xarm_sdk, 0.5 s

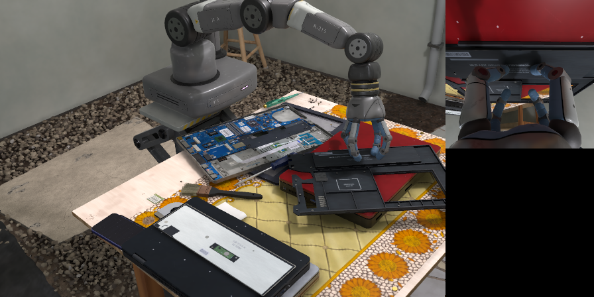R 615 -25 784, 26 -25 -93, 97 4 25, 49, tips 0 -32 123, 32 0 123, 0 31 123, -32 0 123. Camera 1120 -898 1410, -64 57 -52, 70 71 -7
arm.set_servo_cartesian([614.6, -24.8, 783.7, 164.7, 14.7, 88.5])
arm.set_gripper_position(334)
arm.move_thumb(0.0, -31.7, 123.2)
arm.move_index(31.8, 0.0, 123.3)
arm.move_middle(0.0, 31.1, 122.8)
arm.move_ring(-31.9, 0.0, 123.3)

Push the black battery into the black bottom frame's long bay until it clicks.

arm.set_servo_cartesian([614.1, -24.7, 776.6, 164.1, 14.6, 88.4])
arm.set_gripper_position(339)
arm.move_thumb(0.0, -31.6, 123.7)
arm.move_index(32.0, 0.0, 123.3)
arm.move_middle(0.0, 31.3, 123.0)
arm.move_ring(-32.2, 0.0, 122.7)
